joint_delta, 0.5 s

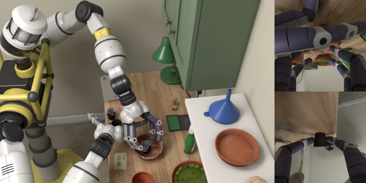R joints 50 67 -42 132 107 -48 -114, 549 -161 55, 20 86 -47, -97 23 0, 43, tips 29 -34 229, 29 35 237, -29 160 210, -29 -160 210. L joints 129 -9 -118 82 -65 34 124, 716 -342 104, 39 -49 -78, 78 62 0, 73, tips 29 49 235, 29 -49 235, -29 -48 234, -29 49 235. Torso joints 491. Camera 633 -1352 1559, 2 69 -73, 100 -4 -1

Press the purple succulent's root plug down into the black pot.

R499501500500499501499485t500506498i500489497m500500500r500500500 L554529550491548586485499t500500500i500500500m500500500r500500501
